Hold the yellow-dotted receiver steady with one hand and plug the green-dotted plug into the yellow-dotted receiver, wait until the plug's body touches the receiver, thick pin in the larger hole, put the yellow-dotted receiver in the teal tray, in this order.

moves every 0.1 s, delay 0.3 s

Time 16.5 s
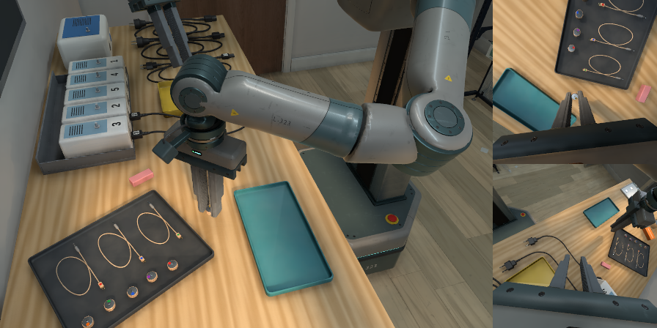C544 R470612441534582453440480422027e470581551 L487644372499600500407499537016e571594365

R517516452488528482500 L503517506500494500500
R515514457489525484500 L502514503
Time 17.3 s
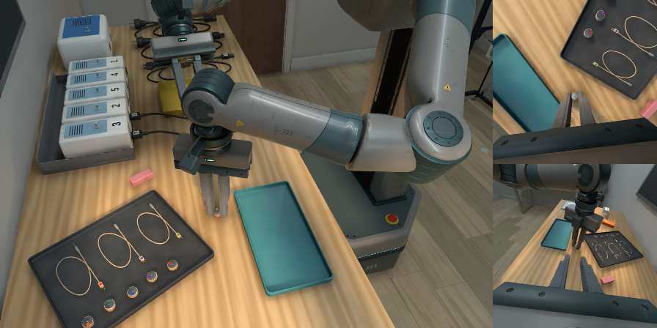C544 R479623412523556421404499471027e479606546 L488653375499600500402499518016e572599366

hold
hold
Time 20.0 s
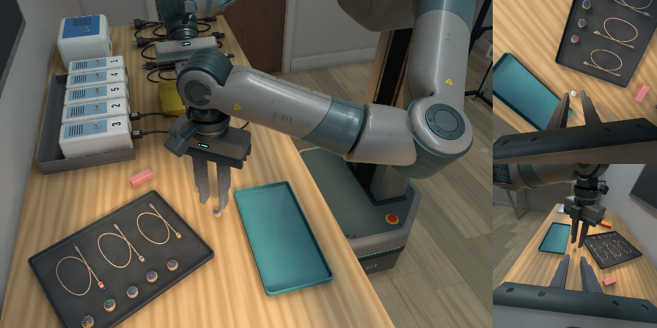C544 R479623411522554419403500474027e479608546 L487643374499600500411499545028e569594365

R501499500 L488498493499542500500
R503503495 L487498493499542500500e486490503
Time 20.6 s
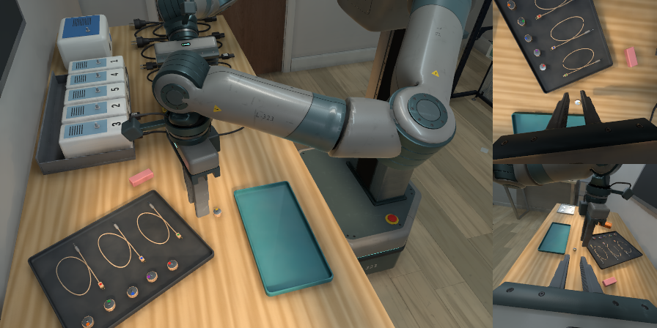C544 R479623410522555419403500474027e480608545 L479643370500600500468500595028e563590366

R512525459 L488498494499542500500
R512527456 L488498494499542500500
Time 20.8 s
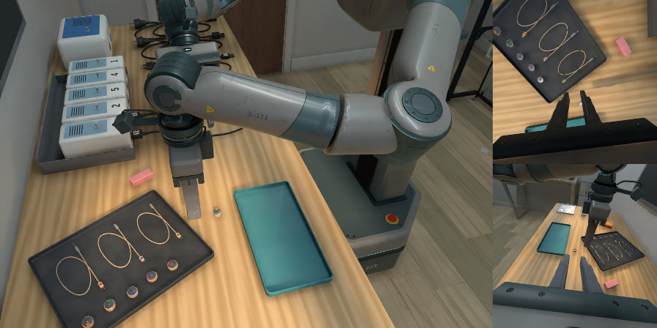C544 R481626405522554419403500474027e482609540 L477642368500600500493500600028e561589367

R511527457 L489498493499540501500
R511524461 L490498494500536501500
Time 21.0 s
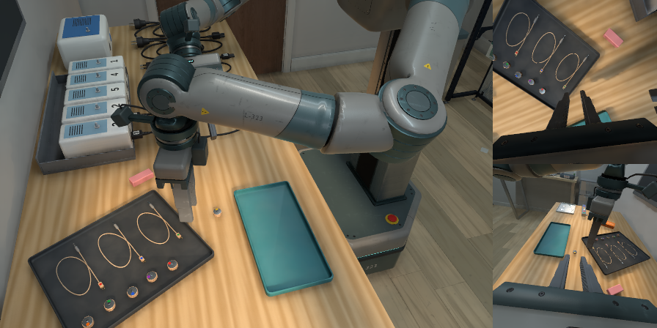C544 R482630399522555419404500474027e486610533 L475642367500600501519499598028e558588368

R509519468 L492500496500531501500
R507514476 L494505498499523500500
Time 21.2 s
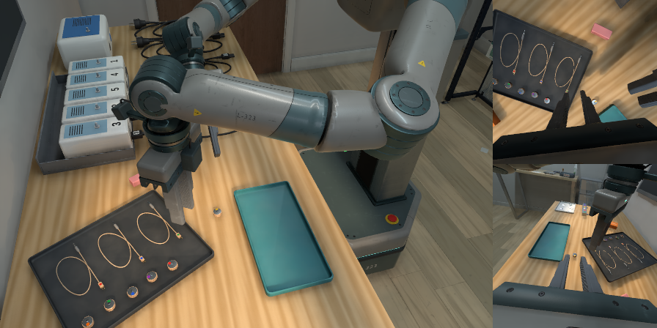C544 R485636390522555419404500473027e491610525 L472642365500600500544500590028e556587368

R504509483 L496509498499515500500
R503505491e508493486
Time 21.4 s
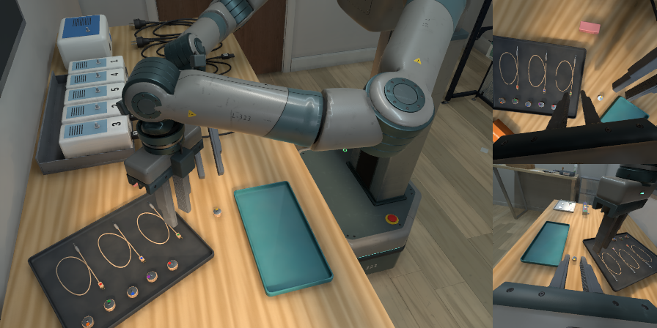C544 R487640383523555419404501473027e496610518 L471642364500600501562500578028e555586369

L500503500
hold
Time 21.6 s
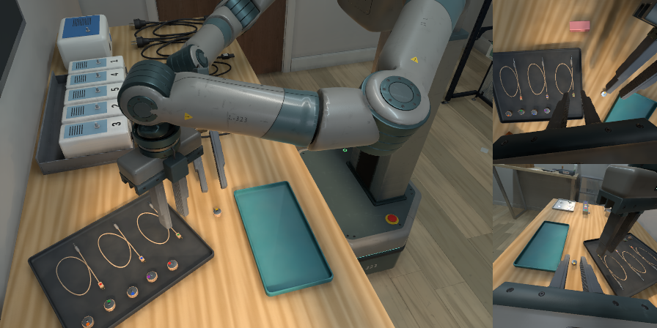C544 R488643379522554419404500474027e499609514 L469644364500600500573500569028e554587370

hold
hold
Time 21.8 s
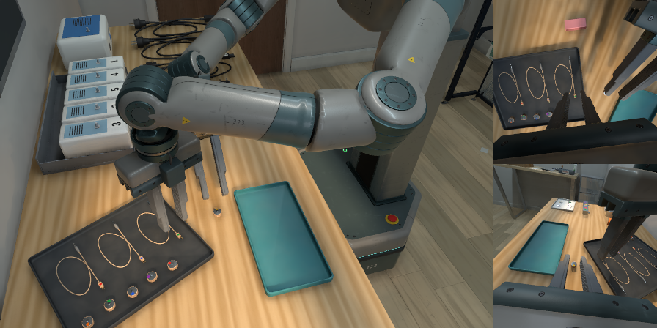C544 R488644377522555419403500474027e499608513 L469645363500600500575500566028e554587370

L501499501
hold
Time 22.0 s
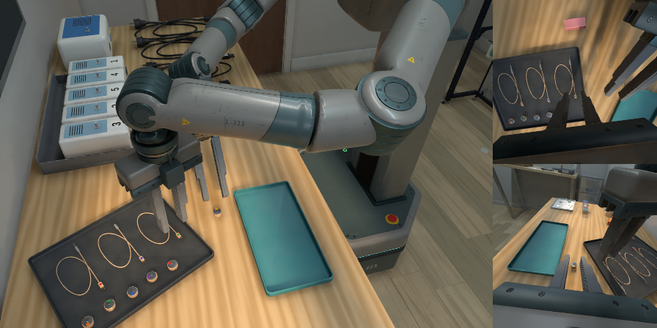C544 R488644377522555419403500474027e499608513 L469645363500600500575500566028e554587370

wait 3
Re498494498
Re495490499
R501499501e494488499 L501498501500501500486
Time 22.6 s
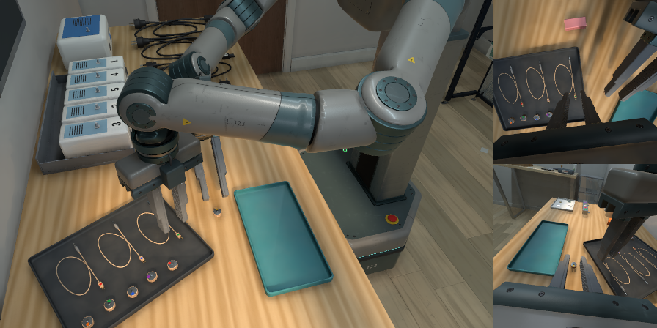C544 R488644377522555419403500474027e499608513 L469645363500600500575500566028e554587370

R502504499e499490495
R502509496e506494490 L501499501
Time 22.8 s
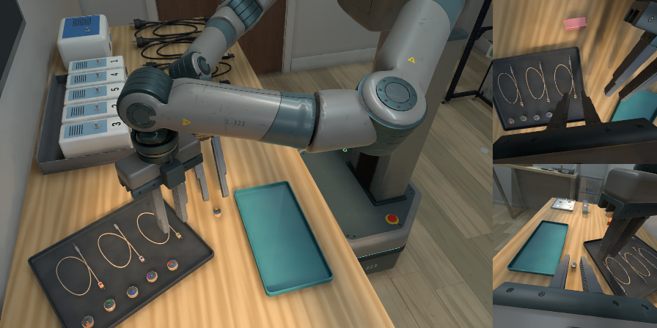C544 R488644377522555419403500474027e498606514 L469645363500600500575500566028e554587370

R502512494 L500504501
R502512495 L500510501
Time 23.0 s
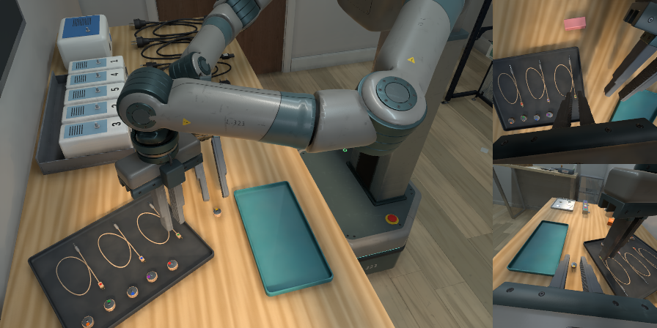C544 R488644377522554419403500474027e497605514 L469645363500600500576500565014e554587370

R502510497 L500513501
R502507499 L501513501
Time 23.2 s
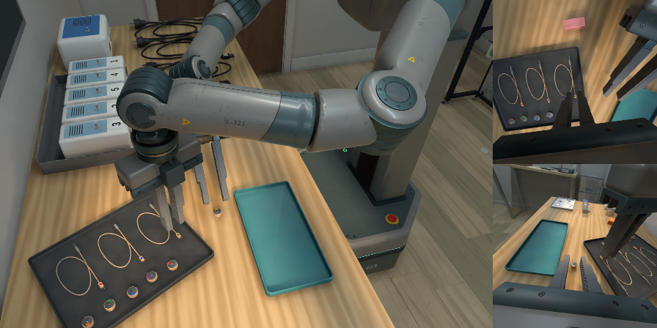C544 R488647375522555419403500474027e498604512 L469646363500600500576500565014e554587370

R502503500e504498495 L500510501
L500507501
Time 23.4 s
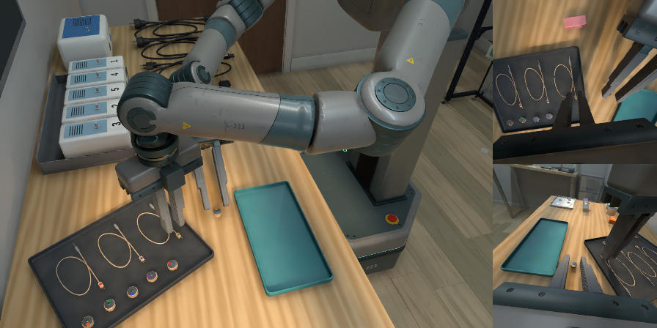C544 R488649375522555419403500474027e499604511 L469648363500600500576500565014e554588370

hold
L501501502
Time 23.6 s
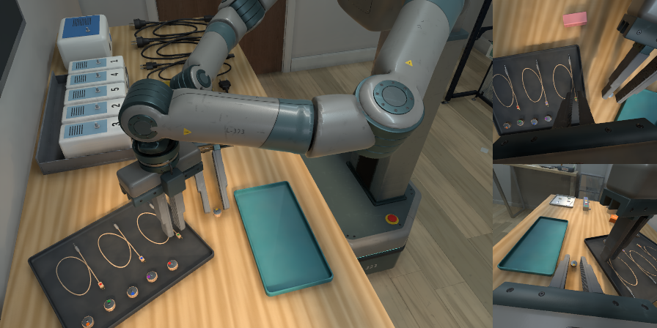C544 R489650374522554419403500474027e500605510 L469651363500600500576500565014e554589370

hold
hold
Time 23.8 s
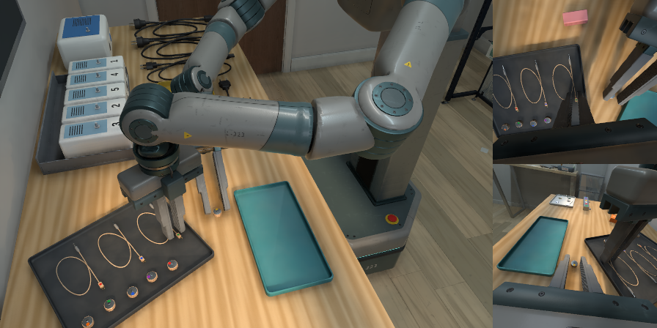C544 R489651374522555419403500474027e500604510 L469652363500600500576500565014e554590370

hold
hold
R501498502500500500474 L501498501500500500486
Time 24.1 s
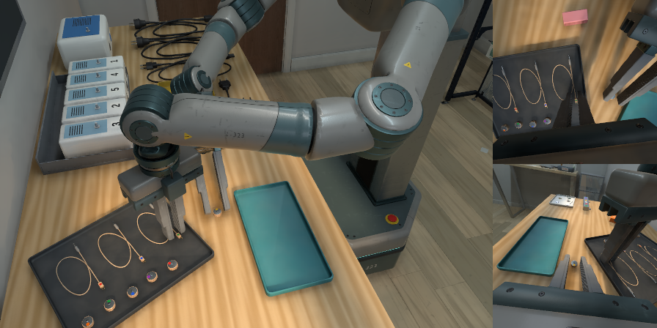C544 R489651374522555419403500474027e500604510 L469652363500600500576500565014e554590370

hold
hold
hold
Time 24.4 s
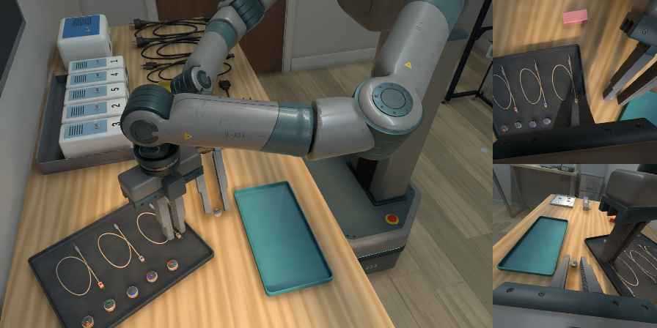C544 R489651374522555419403500474024e500604510 L469652363500600500576500565014e554590370

hold
hold
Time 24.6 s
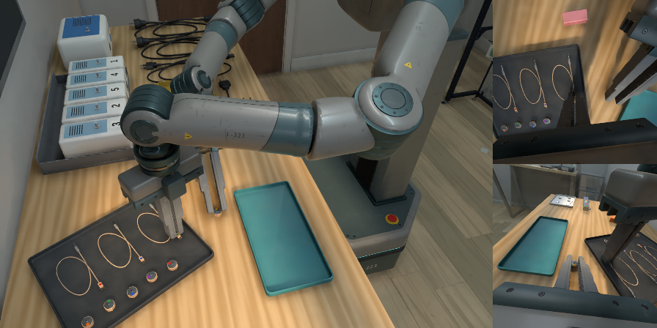C544 R488651374522555419403500474016e500604510 L469652363500600500576500565005e554590370

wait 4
R501490502 L501490501499497500500
R503483503 L502480501500492500500
R512476505500499500500 L503466501500487500500
R523476507500497500500 L505456502500483500500e499482496
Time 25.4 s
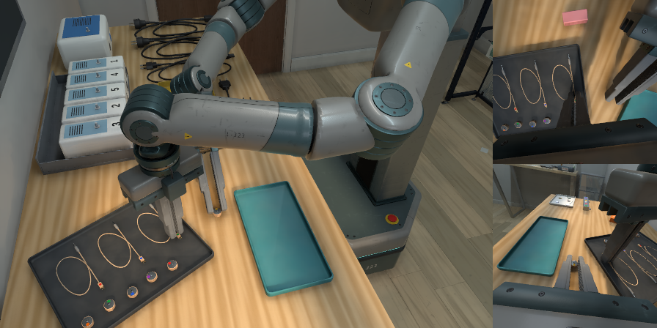C544 R488650374522555419403500474016e500604510 L469652363500600500576500565005e554590370

R535481510500496500500 L506447502500478500500
R544487512500495500500e491501512 L506440501500474500500
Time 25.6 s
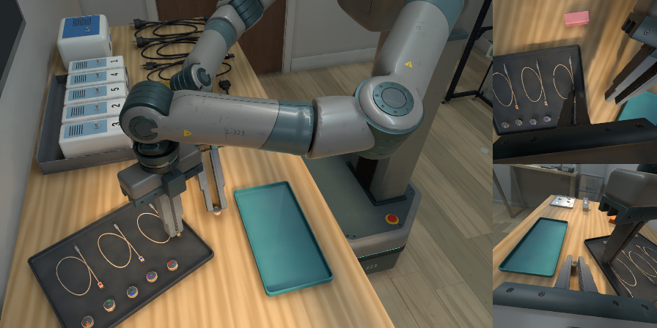C544 R489647374522555419403500474016e498603511 L469648363500600500572500570005e554588370

R544492512500495500500e493503511 L508438501500471500500e498467496
R539494511499495499500e496503507 L510441502500468500500e502461492
